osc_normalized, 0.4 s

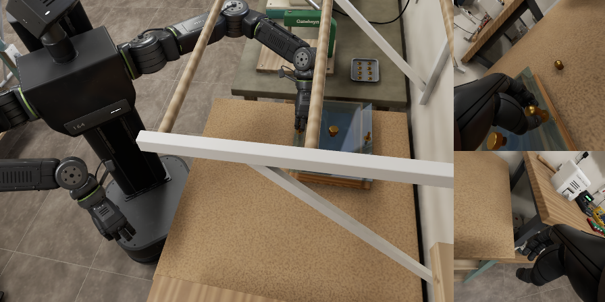R 491 -41 148, 0 1 -100, 97 26 0, 20, tips 13 23 105, 20 56 105, 6 55 105, -8 34 55, -18 33 50. L 392 546 90, 0 0 -100, -82 57 0, 13, tips 13 -25 104, 20 -50 105, 5 -51 106, -9 -36 47, -18 -35 42. Base. Camera 980 108 937, -58 18 -79, 45 89 -12

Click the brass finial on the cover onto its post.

[0.000, 0.000, 0.000, 0.000, 0.000, 0.000, 0.49, 0.000, 0.000, 0.000, 0.000, 0.000, 0.000, 0.000, 0.000, 0.000, 0.000, 0.000, 0.000, 0.000, 0.000, 0.000, 0.002, -0.003, 0.003, 0.000, 0.000, 0.000, 0.55, 0.000, 0.053, 0.009, 0.007, -0.041, 0.008, 0.000, -0.034, 0.009, 0.008, 0.002, 0.001, 0.000, 0.000, 0.000, 0.000, 0.000, 0.000]
